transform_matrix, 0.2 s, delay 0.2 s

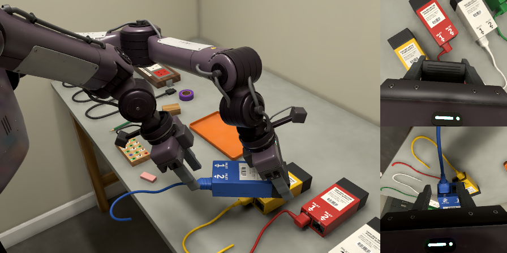R 503 60 164, 47 0 -88, 0 100 0, 50. L 695 76 136, 47 0 -88, 0 -100 0, 70. Camera 560 -467 672, -9 81 -59, 100 8 -5
right matrix: -0.883 -0.005 0.470 0.503 -0.005 1.000 0.000 0.060 -0.470 -0.002 -0.883 0.164; gripper: 0.050
left matrix: 0.884 -0.003 0.468 0.695 -0.001 -1.000 -0.003 0.076 0.468 0.003 -0.884 0.136; gripper: 0.070

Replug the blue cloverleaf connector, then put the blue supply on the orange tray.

right matrix: -0.883 -0.004 0.469 0.448 -0.005 1.000 -0.001 0.058 -0.469 -0.003 -0.883 0.216
left matrix: 0.898 -0.086 0.432 0.687 -0.079 -0.996 -0.035 0.105 0.433 -0.003 -0.901 0.148; gripper: 0.060
